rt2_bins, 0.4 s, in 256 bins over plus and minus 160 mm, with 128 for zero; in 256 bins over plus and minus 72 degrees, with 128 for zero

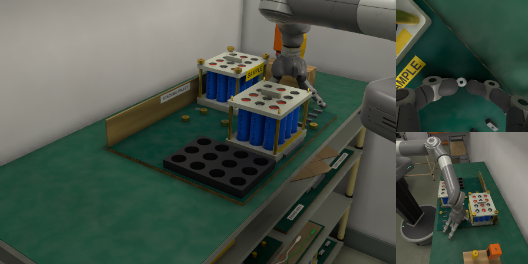R 674 -112 14, 0 0 -100, -37 -93 0, 11, tips 0 -18 158, 30 125 157, 0 16 159, -30 122 160. Base. Camera -393 843 623, 77 -45 -45, -50 -87 2

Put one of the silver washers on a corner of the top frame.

0 128 128 128 128 128 128 245 128 128 127 128 124 131 128 125 127 128 125 131 128 128 128
